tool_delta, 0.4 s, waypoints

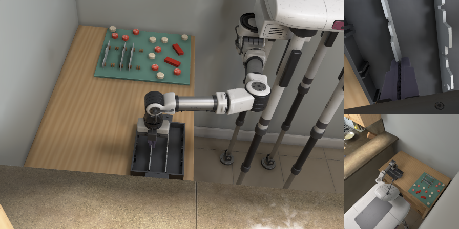R 9 1100 852, 0 100 0, 100 0 -5, 2. Base. Camera 1140, 6 74 68, 100 -8 0

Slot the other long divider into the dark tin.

R500500508501501500498 B500500500
